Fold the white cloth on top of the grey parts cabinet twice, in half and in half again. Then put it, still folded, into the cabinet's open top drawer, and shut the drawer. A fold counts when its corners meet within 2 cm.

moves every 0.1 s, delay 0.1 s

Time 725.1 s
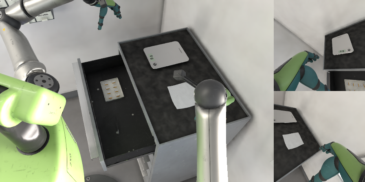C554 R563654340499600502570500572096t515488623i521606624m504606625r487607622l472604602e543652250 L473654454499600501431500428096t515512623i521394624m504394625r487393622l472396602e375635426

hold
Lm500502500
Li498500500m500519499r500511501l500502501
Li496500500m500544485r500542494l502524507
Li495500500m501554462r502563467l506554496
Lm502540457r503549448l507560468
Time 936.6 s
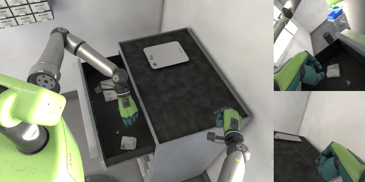C554 R590702362484575564537444574000t521544580i518548625m506543574r490540566l478538560e543663246 L492726362505599488469513594001t515464624i516440625m506456574r490460566l479461559e416667440

L498462500505500502500t500502500
L500478500e504492501
L500493499
hold
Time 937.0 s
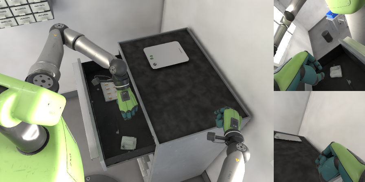C554 R590702362484575564537444574000t521544580i518548625m506543574r490540566l478538560e543663246 L491713363504600494469507595002t515466624i516441626m506456574r490460566l479461559e417663440

L500500500
L498500502t500497500i500504500
L487499510501499499500t500495500i500506500
L473499518502497498500i501506500
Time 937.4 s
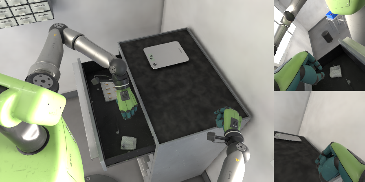C554 R590702362484575564537444574000t521544580i518548625m506543574r490540566l478538560e543663246 L490712363504600494469507595000t515464624i516443626m506456574r490460566l479461559e416662440

L464499523502496498500t500495500i501506499
L461498526502496498500t500496500
L460498527502496498500t500498500i500502500
L460498526502496498500t500495498i501507498m500500499r500500499
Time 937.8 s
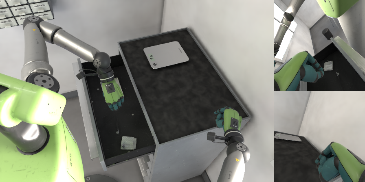C554 R590702362484575564537444574000t521544580i518548625m506543574r490540566l478538560e543663246 L474712374508600498463505593000t515460625i517448626m506456574r490460566l479461559e394650437

L459498526502496498500t501490496i502512496m500500497r500500497l500500497e444468465
L459499526503496498500t501489496i502512496l501500497e446473460
L459499527503497498500m500500497r500500497
L460498529502497498500m500500497r500500497l501499498
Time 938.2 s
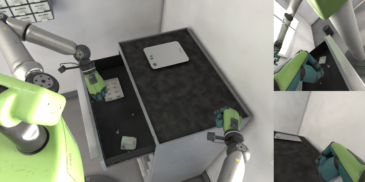C554 R590702362484575564537444574000t521544580i518548625m506543574r490540566l478538560e543663246 L456711386511599502458503591000t515460624i517450625m506456572r490460563l479461557e368636421

L460497529502496498500m500500497l500500498
L460497527503496498500m500500497r500500497l500500498
L460498526503496498500m500500497r500500497l500500498
L461498525502496498500m500500497l500499498
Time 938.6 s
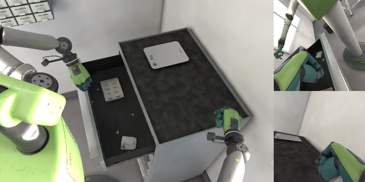C554 R590702362484575564537444574000t521544580i518548625m506543574r490540566l478538560e543663246 L439710398515599506452502588000t515460624i517450625m506456568r491460560l479460554e351630400

L464500522502497498500m500500497r499499498l500499498
L469503519503497499500m500500497r499499498l500499498
L472507517502497499500m500499498e500480485
L474520514501498499500r500499499l500499499e505480497
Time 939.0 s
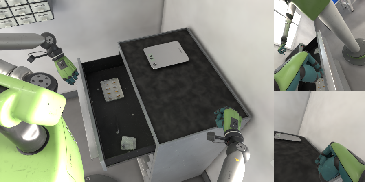C554 R590702362484575564537444574000t521544580i518548625m506543574r490540566l478538560e543663246 L424710407519598511448501585000t515460624i517450625m506456564r490459557l478459552e342630385

L477533511m500499499e502500506
L484540505r500498499
L491541500501500501500
L496535499
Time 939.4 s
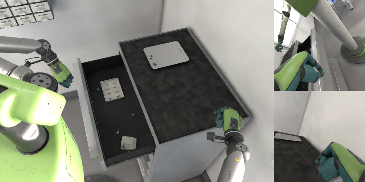C554 R590702362484575564537444574000t521544580i518548625m506543574r490540566l478538560e543663246 L415725411519598511447501585000t515460624i517450625m506455563r490457556l478458551e343628386

L497526499
L498514499
hold
hold
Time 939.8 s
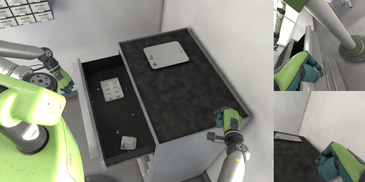C554 R590702362484575564537444574000t521544580i518548625m506543574r490540566l478538560e543663246 L414734411519598512447500585000t515460624i517450625m506455563r490457556l478458551e344634390

hold
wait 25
L507500502
L514500504
L517500505
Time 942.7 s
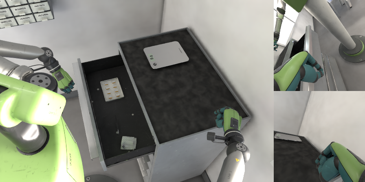C554 R590702362484575564537444574000t521544580i518548625m506543574r490540566l478538560e543663246 L415734411518598512447500585000t515460624i517450625m506455563r490457556l478458551e344634391

L516500505
L517500505
L520500507
L523500509
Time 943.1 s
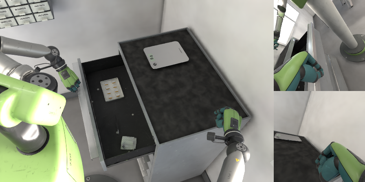C554 R590702362484575564537444574000t521544580i518548625m506543574r490540566l478538560e543663246 L422734413518598512447500585000t515460624i517450625m506455563r490457556l478458551e347635398

L529500511t501491498i501506498m500500501
L535500513t501490497i501507497r500500501l500501501
L537500514t501491498i501506498m500501502r500501502
L539500514t501489497i501509497m500501502r500501502l501501502
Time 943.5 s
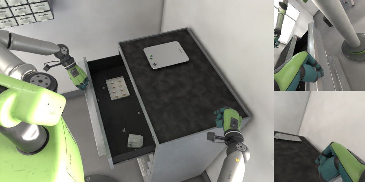C554 R590702362484575564537444574000t521544580i518548625m506543574r490540566l478538560e543663246 L434734417518598511447500585000t515460625i517450625m506455563r490457556l478458551e353638407

L539500514t501488496i501510496m500500501r500500501l501500500
L539499514t501491497i501507497r500500499
L540499514t501490497i502509497r500500499
L539500514t501489496i502511496m500500499
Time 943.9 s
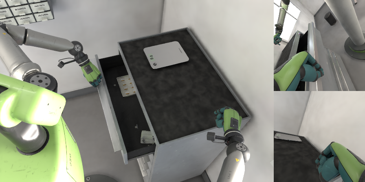C554 R590702362484575564537444574000t521544580i518548625m506543574r490540566l478538560e543663246 L450734422518598511447500585000t515459625i517449625m506455565r490458558l479459552e364642419

L539500514r500499499
L540500513t501491497i501508497
L540500513t501490497i501509497
L534500511t501489496i501510496
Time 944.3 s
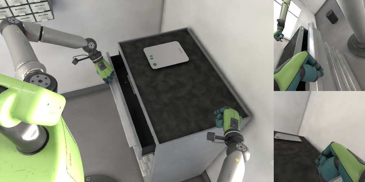C554 R590702362484575564537444574000t521544580i518548625m506543574r490540566l478538560e543663246 L466734428518598511447500585000t515460625i518450625m506455564r490457557l479459552e376647429

L527500508m500500499
L520499506t501490497i501509497
L516499506t501488496i501510496
L513499505
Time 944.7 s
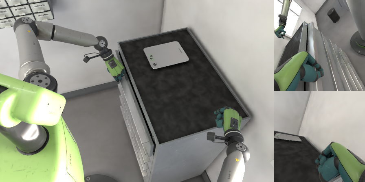C554 R590702362484575564537444574000t521544580i518548625m506543574r490540566l478538560e543663246 L478734431518598511447500585000t515460625i517450625m506455563r490457557l479459552e386650434

L509499504
L504500502t501490497i501509497l500499499
L501500501t502489496i502510496
Lt502489496i502511496
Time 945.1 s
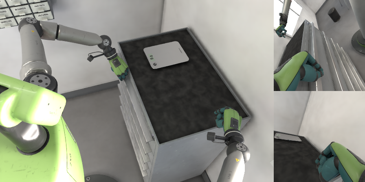C554 R590702362484575564537444574000t521544580i518548625m506543574r490540566l478538560e543663246 L482734433519598512447500585000t514459625i517449625m506455563r490457556l478458551e389651435

hold
L498499500i502510496
L488495496t501500499i500500499m500500502r500501502l500501501
L477488492t500519501i498480502m500501507r500504504l501502505
L473476491t500531500i498473501m500501507r500502508l500501505
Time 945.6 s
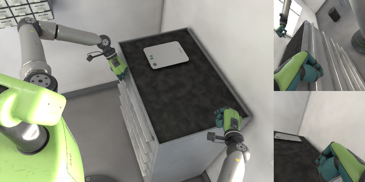C554 R590702362484575564537444574000t521544580i518548625m506543574r490540566l478538560e543663246 L480733432519598512447500585000t515459624i517449625m506455563r490457557l478458551e387651434

L474465491t500529500i498470500l500502507
L479458492m500500502r500500504
L483454494i500491499m500500504r500500502
L485453496r500500502
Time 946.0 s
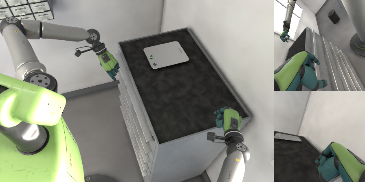C554 R590702362484575564537444574000t521544580i518548625m506543574r490540566l478538560e543663246 L469719429519597512447500585038t515490625i515417626m506456570r490460564l478461559e373646427

L485455497
L486460497
L489469497e489501491
L494483499
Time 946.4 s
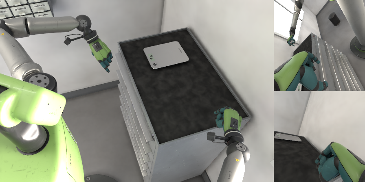C554 R590702362484575564537444574000t521544580i518548625m506543574r490540566l478538560e543663246 L463699427519597512447500585042t515492624i515414626m506456574r490460566l478461559e365643420

hold
hold
hold
hold
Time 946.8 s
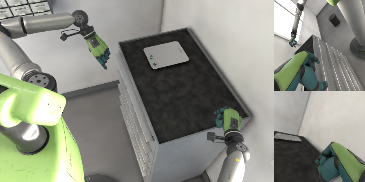C554 R590702362484575564537444574000t521544580i518548625m506543574r490540566l478538560e543663246 L461695427519598512447500585042t515492624i515414626m506456574r490460566l478461559e363644419

hold
hold
hold
hold
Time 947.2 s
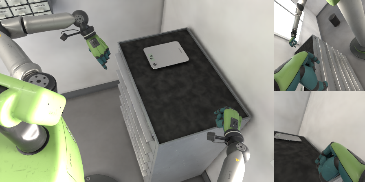C554 R590702362484575564537444574000t521544580i518548625m506543574r490540566l478538560e543663246 L461695427518598512447500585042t515492624i515414626m506456574r490460566l478461559e363644419

hold
hold
